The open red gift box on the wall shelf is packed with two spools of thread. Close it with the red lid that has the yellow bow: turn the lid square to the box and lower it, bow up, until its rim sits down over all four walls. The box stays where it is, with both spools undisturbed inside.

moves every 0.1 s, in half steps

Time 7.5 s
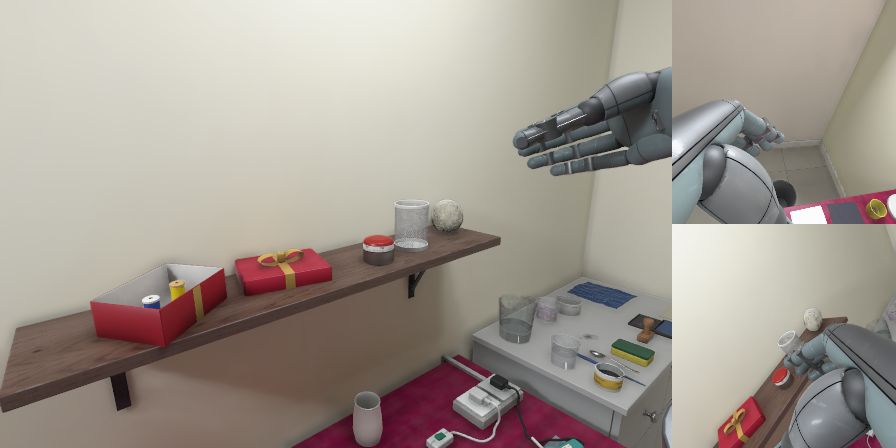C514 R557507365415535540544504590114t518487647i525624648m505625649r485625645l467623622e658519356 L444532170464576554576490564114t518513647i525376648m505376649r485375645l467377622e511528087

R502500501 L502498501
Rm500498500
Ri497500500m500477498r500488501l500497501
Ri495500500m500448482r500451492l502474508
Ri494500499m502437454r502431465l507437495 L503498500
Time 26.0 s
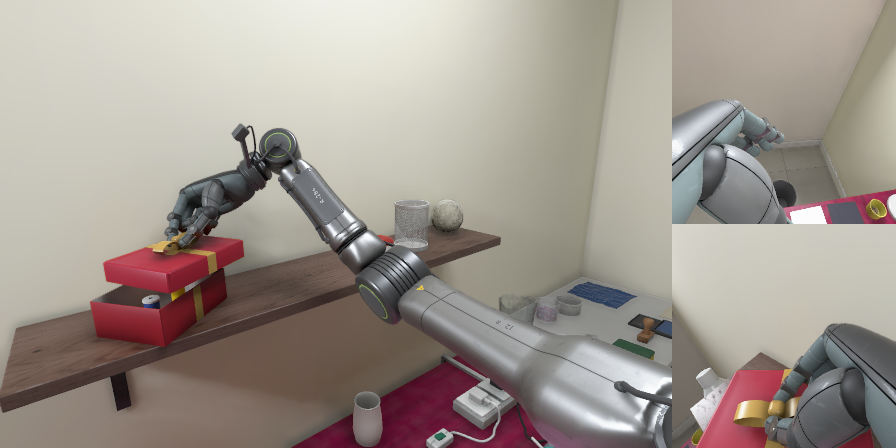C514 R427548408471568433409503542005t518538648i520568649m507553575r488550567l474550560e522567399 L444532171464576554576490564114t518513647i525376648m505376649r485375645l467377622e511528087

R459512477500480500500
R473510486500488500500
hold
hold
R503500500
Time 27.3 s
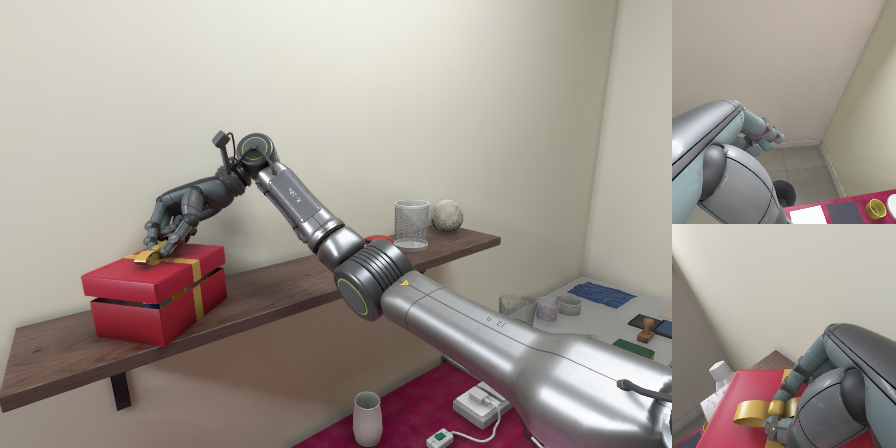C514 R421551405478569431406503533005t518538648i520568649m507553575r488550567l474550560e514562393 L444532171464576554576490564114t518513647i525376648m505376649r485375645l467377622e511528087

R504508498
R504510498t503517495i502486495r500501500
R504512498
R504512498
R504512498
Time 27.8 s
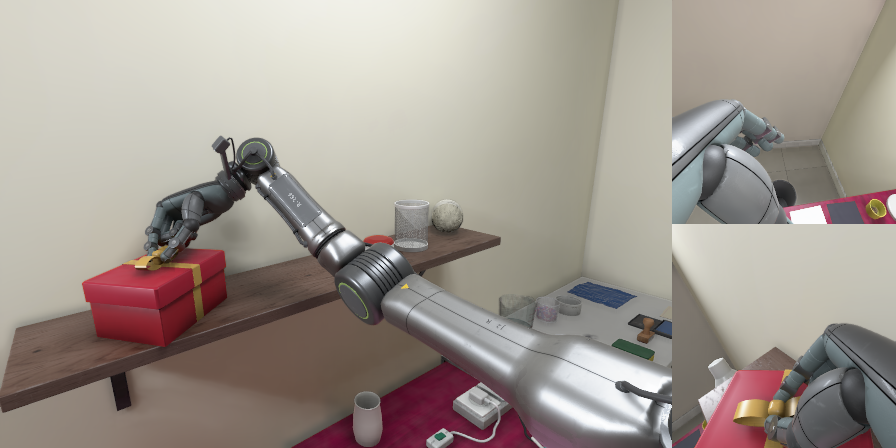C514 R421553405478569431406503533005t519538648i520568649m507553575r488551567l474550560e515564394 L444532171464576554576490564114t518513647i525376648m505376649r485375645l467377622e511528087

R504512498
R504514498
R503514500
R503514500
R503512500
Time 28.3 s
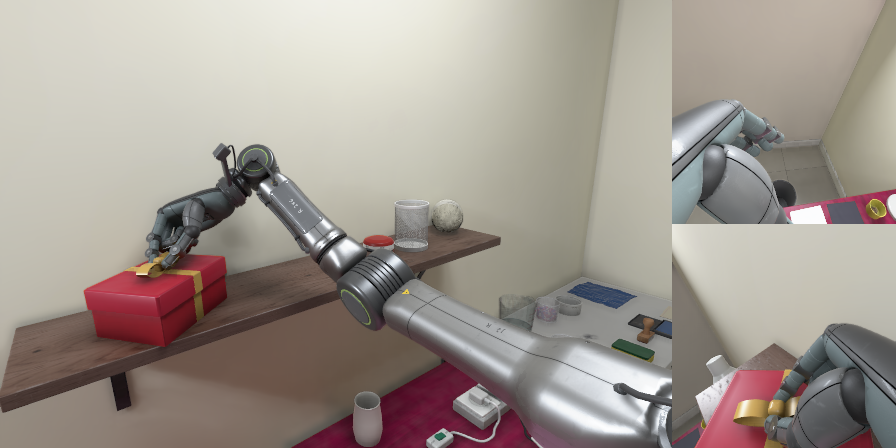C514 R421556405479569431406503533005t519538648i520568649m507553575r488551567l474550560e516567394 L444532171464576554576490564114t518513647i525376648m505376649r485375645l467377622e511528087

R504512498
R504512498
R504514498
R506514499
R504514498
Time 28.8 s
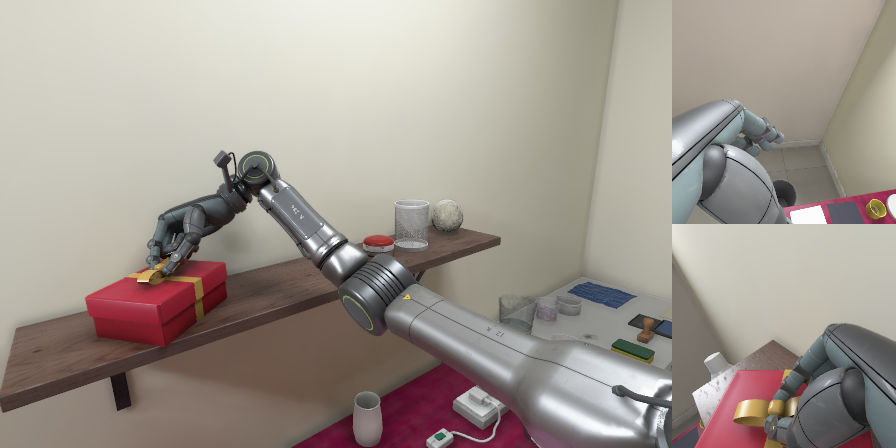C514 R421559405478569431406503533005t519538648i520568649m507553575r488551567l474550560e516570395 L444532171464576554576490564114t518513647i525376648m505376649r485375645l467377622e511528087

R504510498
hold
hold
R503500500
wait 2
Rt502513496i501488496
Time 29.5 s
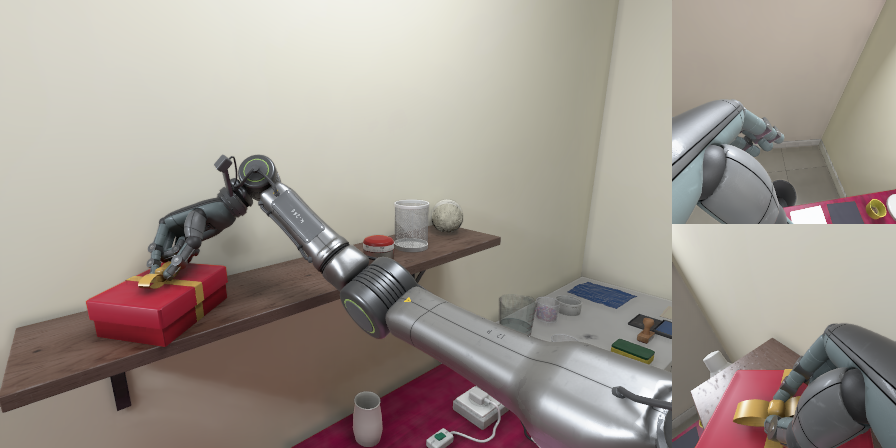C514 R421561405478569431405503533006t519537648i520569650m507553575r488551567l474550560e517571395 L444532170464576554576490564114t518513647i525376648m505376649r485375645l467377622e511528087

Rt500505499i500496499
Rt500499500i500501500
hold
Ri500501500
Rt500499500
Rt500498500i500503500
Rt500493500i499508500m500500502r500499502l500499502
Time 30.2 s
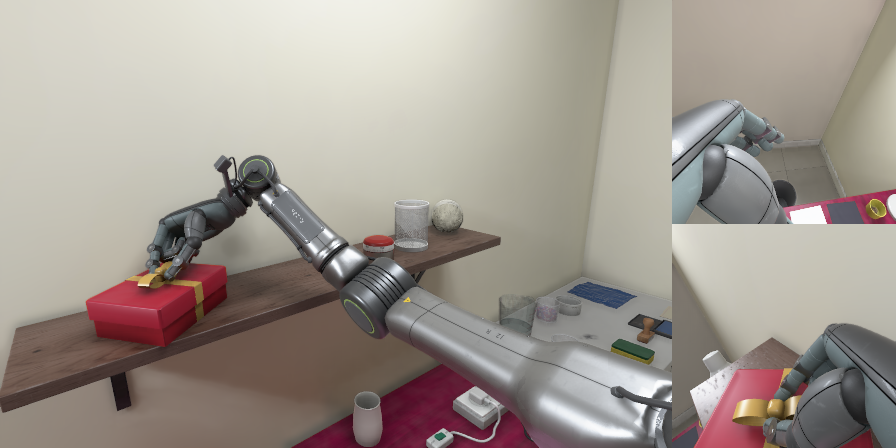C514 R421561405478569431406503533010t519535648i520572649m507553575r488551567l474550560e517571395 L444532171464576554576490564114t518513647i525376648m505376649r485375645l467377622e511528087

Rt500493500i499510500m500500505r500498505l501496504
Rt499496500i498507500m500499505r500499504l500499505
Rt499500500m500499508r500498507l500499503
Rm500500505l500501504
R504496498m500501504r500499506
